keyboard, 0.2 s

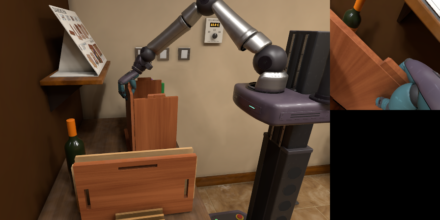R -182 335 1016, -1 100 3, -92 0 -39, 5, tips 15 30 124, 21 52 125, 4 49 126, -13 47 121, -27 49 109. Base. Camera 631, 1 37 93, 100 -2 0

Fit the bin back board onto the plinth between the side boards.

> d1 f2 x5
